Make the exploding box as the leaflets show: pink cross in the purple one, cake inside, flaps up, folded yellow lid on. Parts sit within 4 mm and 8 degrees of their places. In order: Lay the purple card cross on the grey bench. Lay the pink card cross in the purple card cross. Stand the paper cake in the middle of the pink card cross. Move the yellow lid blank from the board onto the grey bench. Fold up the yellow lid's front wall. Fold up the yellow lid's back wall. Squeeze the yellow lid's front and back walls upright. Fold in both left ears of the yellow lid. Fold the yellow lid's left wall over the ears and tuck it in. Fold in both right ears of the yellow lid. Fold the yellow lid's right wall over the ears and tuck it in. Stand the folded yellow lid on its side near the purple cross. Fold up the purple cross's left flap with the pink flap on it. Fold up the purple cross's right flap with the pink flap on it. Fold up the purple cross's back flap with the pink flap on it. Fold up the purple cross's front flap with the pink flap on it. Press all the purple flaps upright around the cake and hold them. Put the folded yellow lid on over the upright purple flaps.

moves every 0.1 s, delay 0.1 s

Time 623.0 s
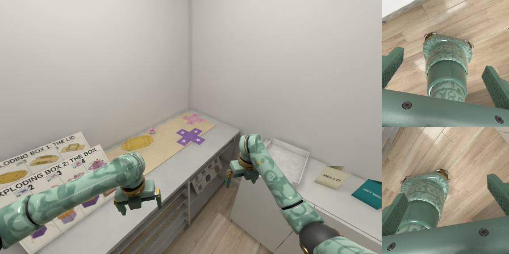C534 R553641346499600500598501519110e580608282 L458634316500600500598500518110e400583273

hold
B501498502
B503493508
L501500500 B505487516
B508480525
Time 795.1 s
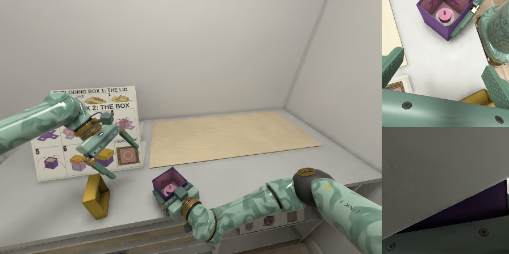C534 R476625335433517573426500432090e577583303 L443590330559581502480517404109e381552263

L446499474496474480500
L447507475495476479500
L448516475494477478500
L457525479495482481500e488505456
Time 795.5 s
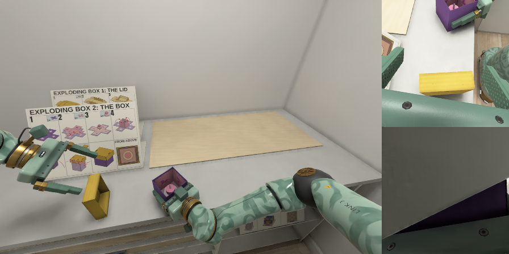C534 R476625335433517573426500432090e577583303 L419593319577559523522509403109e367557235

L469531485496489487500
L478534490497493491500e500515487
L488535494498496495500e504523494
L497532497e506524500
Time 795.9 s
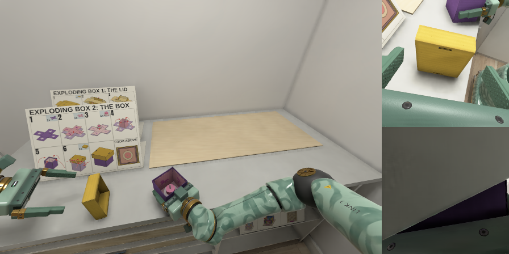C534 R476625335433517573426500432090e577583303 L409607315582548531535501406109e367563227

L501520499e504515501
L501507500500500500500
hold
hold
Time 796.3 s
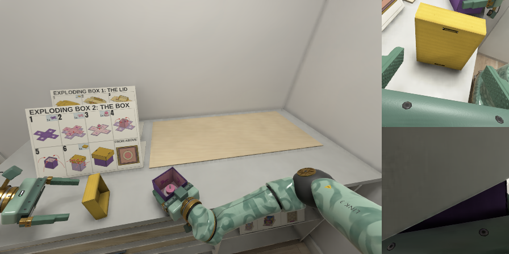C534 R476625335433517573426500432090e577583303 L409612315582548531535500406109e368567228

hold
hold
hold
L501499500
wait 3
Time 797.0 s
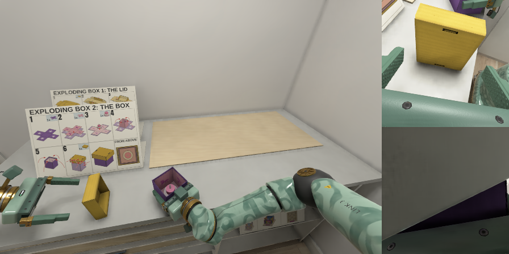C534 R476625335433517573426500432090e577583303 L409612315582548531535500406109e368567228

L512505505e504510505
L523511511500501499500
L524512511
L521510508
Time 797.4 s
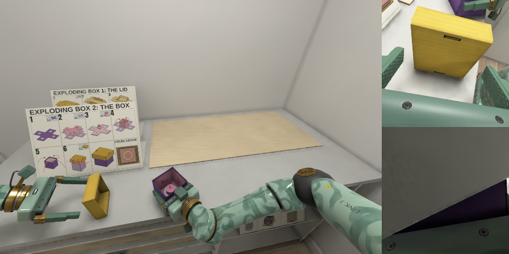C534 R476625335433517573426500432090e577583303 L415616318583547530534500406109e369571230

L519510505
L517509505
L510505504
L503501501500500500486
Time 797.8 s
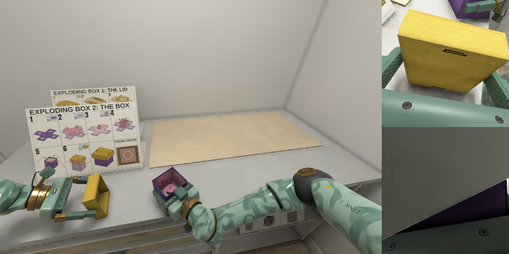C534 R476625335433517573426500432090e577583303 L423620321583547530534500406109e372576234

hold
hold
hold
L500497500500500500495
L500483500
